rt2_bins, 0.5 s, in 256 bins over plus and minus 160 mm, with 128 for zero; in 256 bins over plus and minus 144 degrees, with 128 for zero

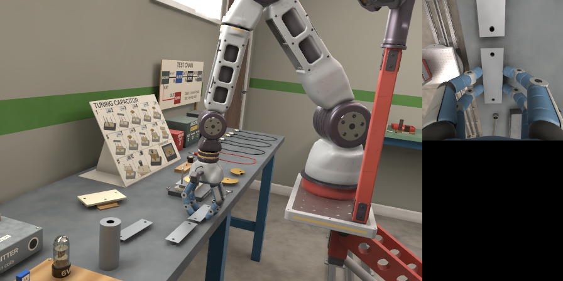R 575 151 18, 1 0 -100, 100 -4 1, 34, tips 18 -25 147, 18 26 146, -18 25 147, -18 -25 147. Base. Camera 281 1070 442, 29 -93 -22, -94 -32 9

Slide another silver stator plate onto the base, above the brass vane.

0 134 119 171 128 128 128 216 128 128 128 128 128 128 128 128 128 128 128 128 128 128 128
